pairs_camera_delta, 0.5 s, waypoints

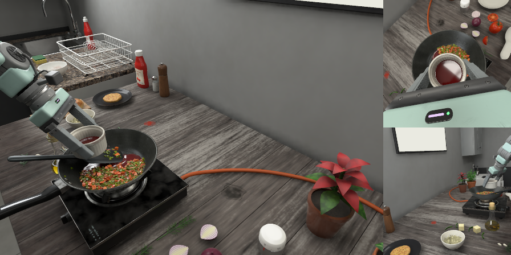R -257 37 664, 58 67 47, 4 55 -83, 89. Base. Camera 608, -2 -84 -55

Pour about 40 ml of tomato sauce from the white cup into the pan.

done
